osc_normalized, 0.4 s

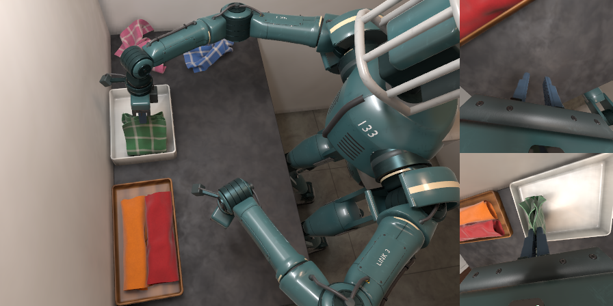R 626 -171 160, 10 15 -98, 1 -99 -15, 4. L 424 123 134, 1 -13 -99, -64 -76 9, 29. Camera 511 372 1063, -12 -40 -91, -99 15 6

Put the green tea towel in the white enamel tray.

[-0.002, -0.169, -0.106, 0.129, 0.002, 0.014, 1.00, 0.000, 0.000, 0.000, 0.000, 0.000, 0.000, 0.48]
